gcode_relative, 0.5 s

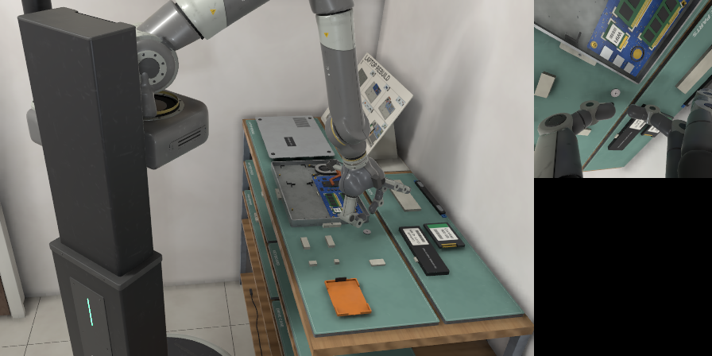R 435 -390 63, 26 -23 -94, 92 -24 31, 17, tips 0 -24 157, 30 120 161, 0 17 158, -30 123 159. Base. Camera -670 -773 837, 72 46 -51, 56 -83 5

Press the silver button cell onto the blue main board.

G91 G1 X0.0 Y0.0 Z0.0 A0.0 B0.0 C0.0 S23.4
M100 (thumb) 0.0 -6.1 4.3
M100 (index) 0.0 5.3 -4.2
M100 (middle) 0.0 12.3 5.6
M100 (ring) 0.0 5.2 -5.2
